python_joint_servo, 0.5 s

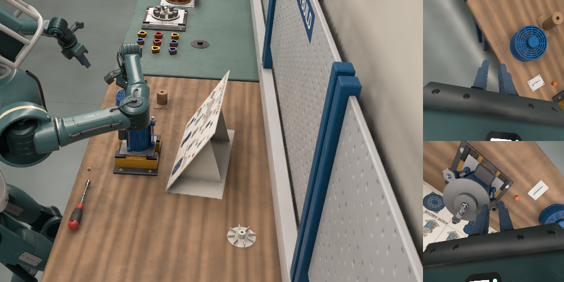R joints 93 10 -82 83 -88 99 -126, 464 14 191, 0 0 -100, -32 95 0, 18. L joints 73 88 -66 126 -111 79 56, 428 403 185, 48 15 -87, 30 -95 0, 20. Torso joints 336. Base. Camera -164 -1517 1211, 44 69 -57, 86 -50 6
right.servo_j([1.631, 0.177, -1.434, 1.443, -1.529, 1.720, -2.197])
right.gripper.move(0.018)
left.servo_j([1.280, 1.533, -1.154, 2.191, -1.939, 1.381, 0.979])
left.gripper.move(0.020)
torso.move(0.336)
base.move(0.000, 0.000, 0.000)

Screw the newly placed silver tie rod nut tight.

right.servo_j([1.631, 0.177, -1.434, 1.443, -1.529, 1.719, -2.160])
right.gripper.move(0.000)
